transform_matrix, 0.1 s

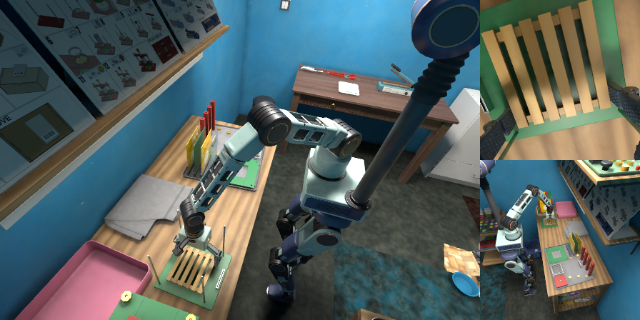R 421 385 15, -3 2 -100, 100 -5 -3, 138. Base. Camera 210 768 928, 16 -71 -68, -96 -28 7
matrix: 0.046 0.998 -0.034 0.421 0.999 -0.046 0.017 0.385 0.016 -0.034 -0.999 0.015; gripper: 0.138
base: 0.000 0.000 0.000

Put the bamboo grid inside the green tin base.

matrix: 0.039 0.999 -0.007 0.421 0.999 -0.039 0.012 0.386 0.011 -0.008 -1.000 0.014
